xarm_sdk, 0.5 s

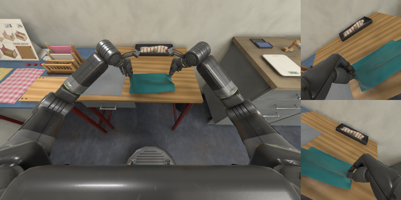R 549 -122 932, -6 26 -96, 100 0 -7, 0, tips 16 40 126, 16 54 126, 6 45 65, -10 41 58, -22 41 53. L 548 120 931, -7 -13 -99, -100 0 7, 0, tips 15 -39 125, 22 -51 126, 4 -47 126, -12 -47 122, -27 -49 110. Base. Head 0 54. Camera 89 0 1359, 54 0 -84, 0 -100 0
right.set_servo_cartesian([548.9, -122.3, 932.0, -176.0, -15.0, 88.8])
right.set_gripper_position(0)
right.move_thumb(15.8, 39.9, 126.0)
right.move_index(16.2, 53.8, 126.2)
right.move_middle(6.4, 44.6, 64.7)
right.move_ring(-10.3, 41.4, 58.4)
right.move_little(-21.8, 41.2, 52.9)
left.set_servo_cartesian([547.7, 120.4, 930.9, 176.0, -7.7, -89.5])
left.set_gripper_position(0)
left.move_thumb(15.3, -39.2, 125.2)
left.move_index(22.3, -50.8, 125.8)
left.move_middle(4.3, -47.2, 125.8)
left.move_ring(-12.3, -46.6, 121.8)
left.move_little(-27.1, -48.8, 109.5)
base.move(0.0, 0.0, 0.0)
head.move(0.0, 54.4)

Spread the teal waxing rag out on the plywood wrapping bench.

right.set_servo_cartesian([590.0, -116.0, 894.5, -171.7, -14.9, 87.7])
right.set_gripper_position(4)
right.move_thumb(15.8, 52.0, 122.7)
right.move_index(18.1, 41.3, 122.3)
right.move_middle(6.4, 44.4, 64.4)
right.move_ring(-10.5, 41.2, 58.3)
right.move_little(-20.9, 40.4, 52.9)
left.set_servo_cartesian([585.0, 126.8, 893.6, 172.0, -7.7, -89.0])
left.move_thumb(16.7, -56.7, 118.8)
left.move_index(20.2, -39.7, 121.9)
left.move_middle(4.7, -42.5, 123.5)
left.move_ring(-12.3, -47.3, 121.8)
left.move_little(-27.1, -49.3, 109.5)
base.move(0.1, 0.1, 0.0)
